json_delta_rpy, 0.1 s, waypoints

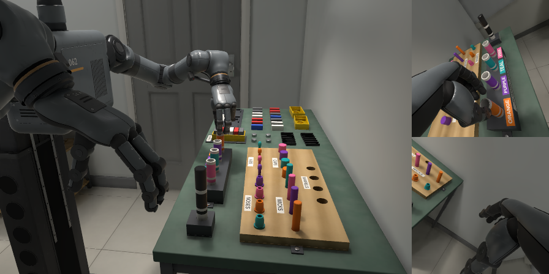R 406 -450 213, 0 0 -100, 100 0 0, 96, tips 17 -13 122, 29 106 123, 6 107 125, -18 107 121. L 469 136 100, -1 -3 -100, -39 92 -2, 25, tips 17 -26 124, 25 -68 125, 6 -67 125, -13 -42 58. Base. Camera 589 -787 412, -17 92 -34, 99 17 -3

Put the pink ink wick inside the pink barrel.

{"right": {"position": {"x": 0.8, "y": -0.7, "z": -0.3}}, "left": {"position": {"x": 17.5, "y": -19.8, "z": 28.9}, "rotation": {"roll": 0.0, "pitch": 0.0, "yaw": -0.3}, "grip": 0.33, "thumb": {"thumb_x": 0.0, "thumb_y": 2.9, "thumb_z": 0.0}, "index": {"index_x": 0.7, "index_y": -2.6, "index_z": 0.0}, "middle": {"middle_x": 0.0, "middle_y": -2.6, "middle_z": 0.0}, "ring": {"ring_x": 0.0, "ring_y": 1.9, "ring_z": 6.2}}}
